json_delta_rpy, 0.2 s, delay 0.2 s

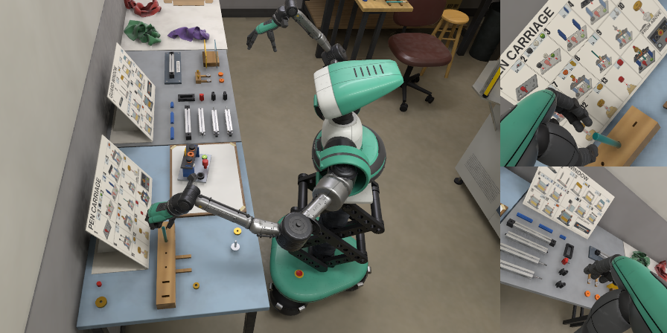R 404 -459 329, 0 1 -100, 100 0 0, 96, tips 15 -12 123, 21 106 124, 4 106 125, -13 107 122, -28 104 102. L 642 416 143, 0 0 -100, -100 7 0, 25, tips 15 -27 125, 23 -67 126, 6 -67 125, -10 -41 66, -21 -39 59. Base. Camera 331 1164 1286, 3 -68 -73, -99 -12 6

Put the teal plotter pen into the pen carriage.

{"left": {"position": {"x": -0.4, "y": -0.2, "z": -10.1}}}
